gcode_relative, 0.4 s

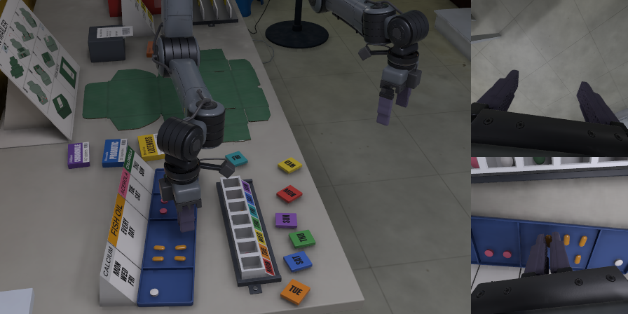R 297 -554 847, 0 0 -100, 81 -58 0, 10. L 492 -18 929, 0 0 -100, 0 100 0, 94. Base. Camera 925 -1209 1669, -49 64 -59, 80 61 0

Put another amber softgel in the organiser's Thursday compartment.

T1 G91 G1 X36.7 Y45.5 Z8.1 A-0.2 B-0.3 C39.0 S7.6
